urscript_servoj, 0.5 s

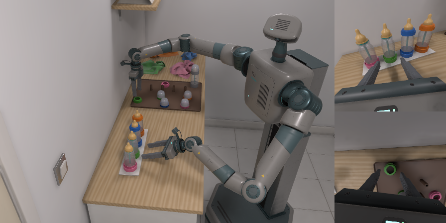R joints 76 71 -81 76 -93 85 -136, 580 -638 79, 0 0 -100, -62 -78 0, 72. L joints 37 19 -58 106 11 -50 34, 685 -81 59, 71 -56 -42, -61 -79 0, 76. Torso joints 742. Base. Camera 1009 1047 1111, -29 -77 -57, -94 35 1
servoj([1.3320, 1.2353, -1.4138, 1.3284, -1.6305, 1.4780, -2.3803]) # right
rq_move(111) # right
servoj([0.6542, 0.3262, -1.0070, 1.8468, 0.1976, -0.8759, 0.5890]) # left
rq_move(104) # left
set_torso([0.742])
set_base([0.000, 0.000, 0.0000])

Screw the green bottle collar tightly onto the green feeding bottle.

servoj([1.2501, 1.2134, -1.4285, 1.2939, -1.6351, 1.3809, -2.3896]) # right
servoj([0.7416, 0.2105, -1.0172, 1.6257, 0.2349, -0.8019, 0.5518]) # left
set_base([0.000, 0.000, -0.0003])
